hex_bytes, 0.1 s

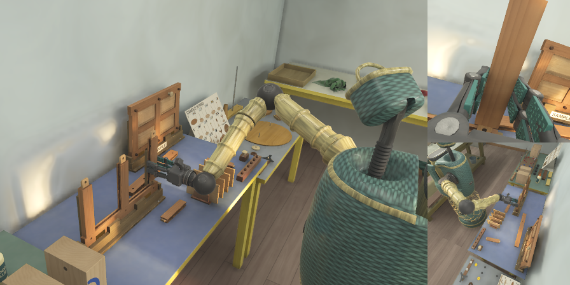R -172 810 1324, -89 -1 46, 46 0 89, 41. Base. Camera 995, 4 46 89, 100 -8 0

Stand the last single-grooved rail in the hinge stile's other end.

7CD7FD7FB800800800C1C800800800
